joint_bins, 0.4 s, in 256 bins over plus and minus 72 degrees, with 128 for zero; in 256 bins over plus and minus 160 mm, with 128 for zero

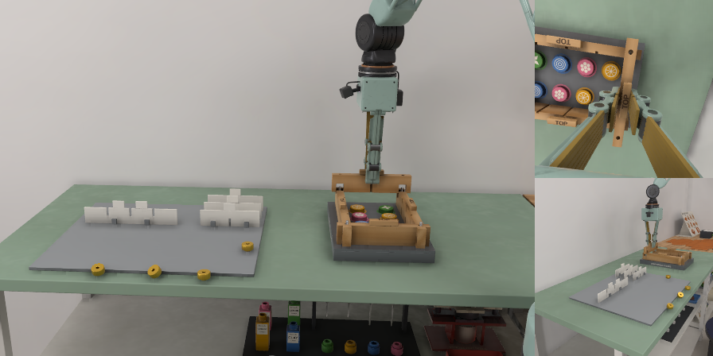R joints 26 26 114 0 39 116, 626 -286 119, 0 0 -100, 62 -79 0, 17. Torso joints 22. Base. Camera -93 950 530, 62 -73 -29, -76 -65 0

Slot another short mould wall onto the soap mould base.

128 129 129 128 126 128 11 128 128 128 128
